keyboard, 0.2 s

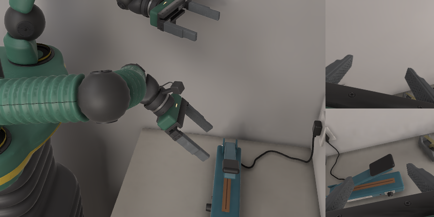R 118 740 886, 73 67 -12, -16 0 -99, 110. L 116 499 1084, 82 7 -57, -57 12 -81, 110. Camera 1018, 0 58 81, 100 -1 0

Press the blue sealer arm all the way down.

esc
